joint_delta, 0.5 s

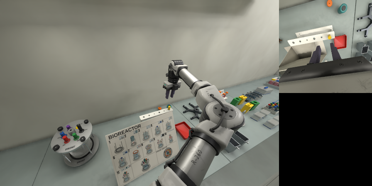R joints 77 106 -89 66 -75 98 -13, 694 -423 300, -1 1 -100, 5 -100 -1, 32. Torso joints 689. Base. Camera 253 -30 699, 78 -28 -56, -34 -94 0

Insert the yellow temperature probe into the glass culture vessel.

R502464474496471459499500 B500500500
